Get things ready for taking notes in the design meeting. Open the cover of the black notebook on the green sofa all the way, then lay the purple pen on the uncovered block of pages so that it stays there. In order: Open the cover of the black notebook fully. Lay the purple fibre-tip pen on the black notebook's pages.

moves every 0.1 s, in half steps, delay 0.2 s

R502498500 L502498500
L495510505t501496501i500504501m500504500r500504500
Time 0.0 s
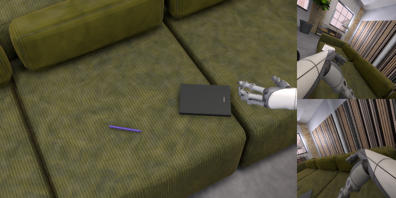C554 R676762581421549464446471579104t509490633i525612635m507613635r489613631e805715554 L576748443463542583593510536104t509510633i525388635m506387635r489387631e610783343

L484526517502496498500t501493501i500507501m500507500r500507500
L470546529501494496500t502490500i500510500m500510500r500510500
L459562539503492493500t502490500i500510500m500511500r500510500
L454574541503490493500t502491500i500510500m500511500r500511500
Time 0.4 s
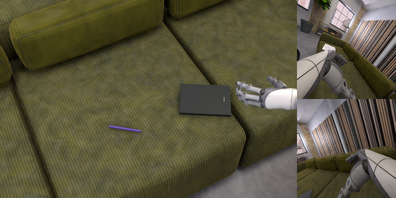C554 R676762581421549464446471579104t509490633i525612635m507613635r489613631e804715554 L572753446462542582592509538091t510502634i525396636m506394635r489394631e610783344

L450578544505490493500t502491500i500510500m500511500r500511500
L446580547505490491500t502490500i500510500m500511500r500511500
L442578547503490491500t502490500i500510500m500511500r500511500
L440576548503488491500t502490500i500510500m500511500r500511500e459490539
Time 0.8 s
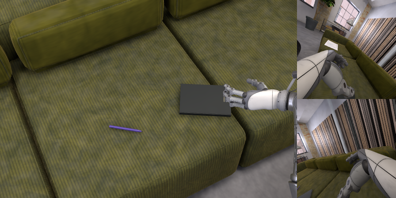C554 R676762581421549464446471579104t509490633i525612635m507613635r489613631e804715554 L562770456459541581590502544066t512490634i525409636m506409635r489408631e605786348

L439572548501488492500t501492500i500504500m500505500r500505500
L434570546499486494500t500497500i500505500m500504500r500504500
L430566547495486495500t500498500
L426560548491484497500t500498500i500504500
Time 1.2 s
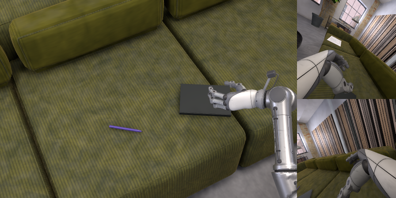C554 R676762581421549464446471579104t509490633i525612635m507613635r489613631e804715554 L548786466455543578586497551047t513481634i525417636m506418635r489417631e597784357

L424554548488482498500t501489498i500507498m500504499
L420548549482478501500t499500500i500500499m500501500e439476592
L418538547476476504500t500501500i500498500m500499500e443492606
L422532544472476504500e450498609
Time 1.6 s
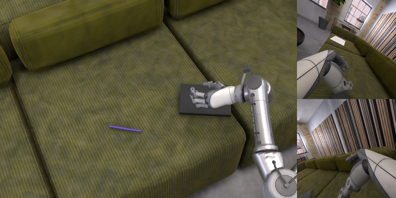C554 R676762581421550464446471579104t509490633i525612635m507613635r489613631e805715554 L531799476446550568579500562035t515474633i525424635m506422635r489419631e585779373

L428528545470476505500e454494612
L440522544470476505500e459474614
L448520542470476505500e464458619
L460520541472474502500e471464618
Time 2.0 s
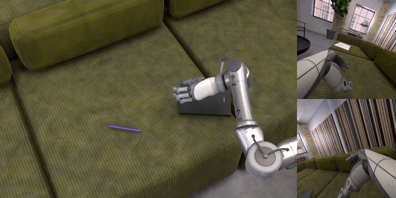C554 R676762581421550464446472579104t509490633i525612635m507613635r489613631e805715554 L516806485434560546567517573042t514478634i525420635m506420635r489419631e575777395

L470522543473472498500e480478622
L483524547473472496500e489492625
L496528551475472496500e497502628
L510534555477470493500e506510635
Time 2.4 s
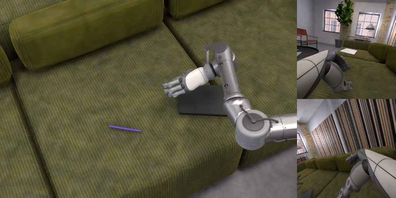C554 R676762581421549464446471579104t509490633i525612635m507613635r489613631e805714555 L508812493428566520552532579042t514478634i525420635m506419635r489419631e571772420

L523534557478470491500e517510635
L533536556480468489500e527506639
R502498498 L541542556482468489500e540502640
L545542556482470491500e552498642
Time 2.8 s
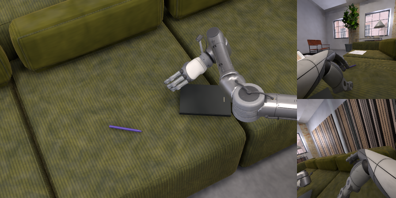C554 R676762581421549464446471579104t509490633i525612635m507613635r489613631e805714554 L512821504431572494536542583042t514478634i525420635m506419635r489419631e574773447

L544534552484474490500e561498634
L539526541487478492500e562504614
L529520530491484493500e554516589
L517512518495490497500e539516557
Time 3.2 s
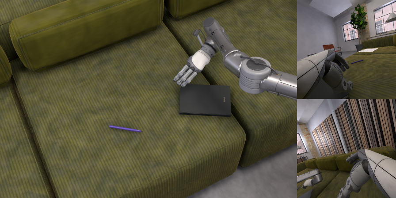C554 R676762581421549464446471579104t509490633i525612635m507613635r489613631e805715554 L521829513439574472523550584042t514478634i525420635m506419635r489419631e585773474

L509504507498496498500e520510525
Le507504507
hold
hold
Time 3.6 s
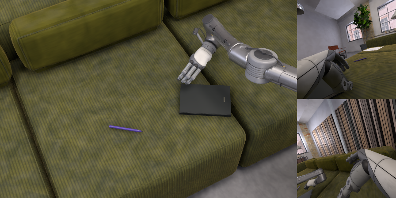C554 R676762581421549464446471579104t509490633i525612635m507613635r489613631e805714554 L523831516441574467519552583042t514478634i525420635m506419635r489419631e590775481

L501506496
L502520490e507506509
L504530485e507506505
L505528481e500510500
L507522479e497504492
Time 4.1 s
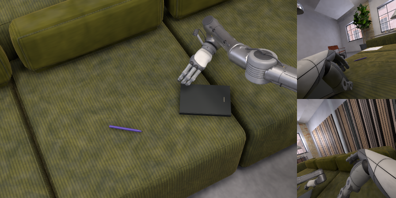C554 R676762581421549464446471579104t509490633i525612635m507613635r489613631e805714554 L523834514441574467520552583042t514478634i525420635m506419635r489419631e590775481

L509512480
L514502484
L514502486t500502501
L514498488e495490497
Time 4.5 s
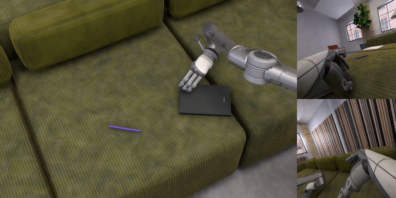C554 R676762581421549464446471579104t509490633i525612635m507613635r489613631e805714554 L525838511441574468520552583041t514477634i525420635m506419635r489419631e588775478

L515492492e498486498
L515484492t499504500e496484499
L515478492e495480497
L511480492501496504500t500500499e500486500
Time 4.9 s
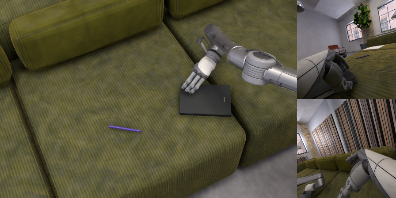C554 R676762581421549464446472579104t509490633i525612635m507613635r489613631e805714554 L528837509441574468520552583043t514479634i525420635m506419635r489419631e586771476

L507486493504492512500t500499500e508492511
L508488489507488519500t500498500e511492519
L509476482510482525500e514478522
L511458476512480526500e509460517
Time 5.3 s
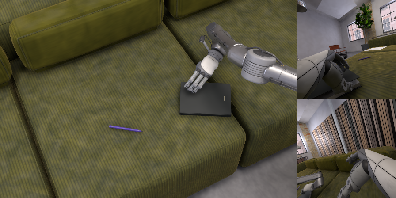C554 R676762581421549464446472579104t509490633i525612635m507613635r489613631e805714554 L530834507438571467514551585044t514480634i525420635m506419635r489419631e586768477

L512442470516478526500e505444505
L518432461519476521500e497428490
L523428452523476519500e490420473
L532434445525476516500e483424456
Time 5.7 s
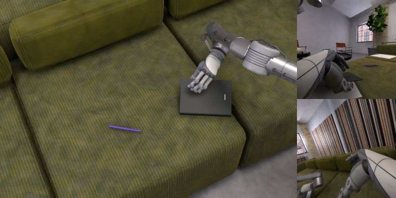C554 R676762581421549463446472579104t509490633i525612635m507613635r489613631e805714554 L532825502430562465493543590043t514479634i525420635m506419635r489419631e586756477

L537444440528476512500e479430441
L539452435530476510500e480434434
L540462431530474510500
L538472429530474510500
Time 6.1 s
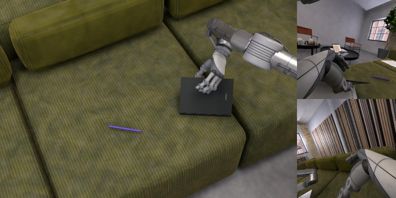C554 R676762581421549463446472579104t509490633i525612635m507613635r489613631e805714554 L538812491429561466474523594043t514479634i525420635m506419635r489419631e582739465

L536480430529476508500
L538488428531478505500
L541494425533480503500
L545502422535484501500
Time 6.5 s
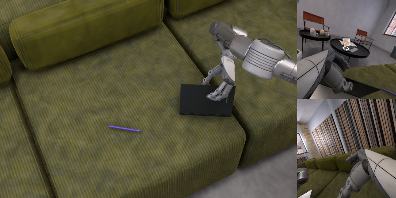C554 R676762581421549463446471579104t509490633i525612635m507613635r489613631e805714554 L546807476430564468458500591043t514479634i525420635m506419635r489419631e578732445

L547508426535490501500
L548516430536496501500
L544522433538498500500
L537528436539498502500
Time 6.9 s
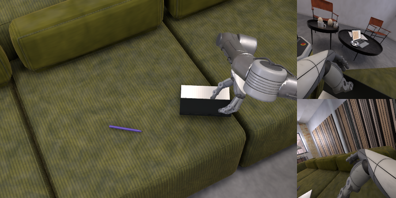C554 R676762581421549463446471579104t509490633i525612635m507613635r489613631e805714554 L556809461431569478451477584043t514479634i525420635m506419635r489419631e576730420

L525532441537496506500
L510538448538494508500
L499542456538492508500
L493548465537490506500
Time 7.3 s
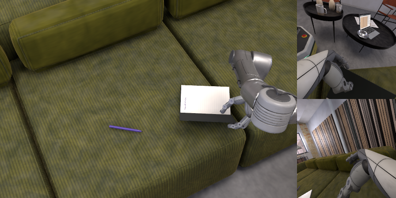C554 R676762581421549463446471579104t509490633i525612635m507613635r489613631e805715554 L562816449428569496451453574043t514479634i525420635m506419635r489419631e579733397

L490550473535492505500
L496548476531492503500
L507542477529492502500
L519528477520494501500
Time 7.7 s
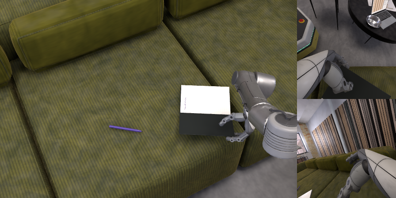C554 R676762581421549464446471579104t509490633i525612635m507613635r489613631e805715554 L560826443424565509450433555043t514479634i525420635m506419635r489419631e584736383

L531510477512496498500
L535496478
L535488480502498498500
L530472485e518508471
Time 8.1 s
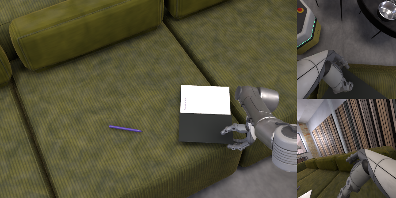C554 R676762581421549463446472579104t509490633i525612635m507613635r489613631e805715554 L564831438424563514448427544043t514479634i525420635m506419635r489419631e588736375

L521452489e523512464
L511444494
L507448495
L504464497
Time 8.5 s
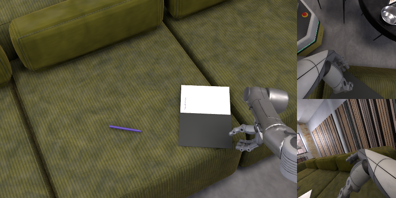C554 R676762581421549463446471579104t509490633i525612635m507613635r489613631e805715554 L570824435424564514447427543043t514479634i525420635m506419635r489419631e593738367

L502482500
hold
hold
hold
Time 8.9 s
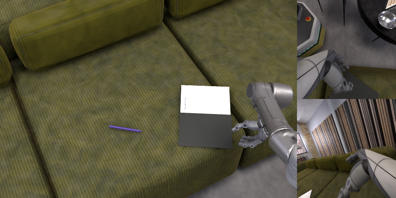C554 R676762581421549464446472579104t509490633i525612635m507613635r489613631e805715554 L570819435424564514447427543043t514479634i525420635m506419635r489419631e595739365

hold
hold
L502496500
hold
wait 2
